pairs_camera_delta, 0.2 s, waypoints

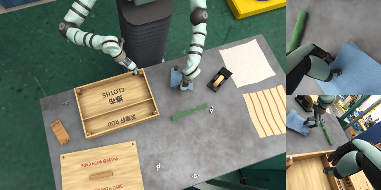R -56 -126 1143, 6 36 93, 80 54 -26, 14, tips 13 26 105, 17 52 106, 3 52 105. L 235 -68 1304, 6 -20 98, 13 -97 -21, 0, tips 14 -33 104, 18 -46 105, 4 -46 105. Base. Camera 2091, 1 -31 -95

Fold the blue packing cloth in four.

R: position x=+1 y=+0 z=+0 rotation rx=+0.1 ry=+0.1 rz=-0.2 grip=+1 thumb thumb_x=+0 thumb_y=+0 thumb_z=+0 index index_x=+0 index_y=+0 index_z=+0 middle middle_x=+0 middle_y=-1 middle_z=+0 | L: position x=+0 y=-1 z=-2 rotation rx=-0.4 ry=+0.2 rz=-0.1 grip=-1 thumb thumb_x=-1 thumb_y=-1 thumb_z=-1 index index_x=+0 index_y=+0 index_z=-1 middle middle_x=+0 middle_y=-2 middle_z=+0 | base forward=+0 left=+0 turn_left=+0.0
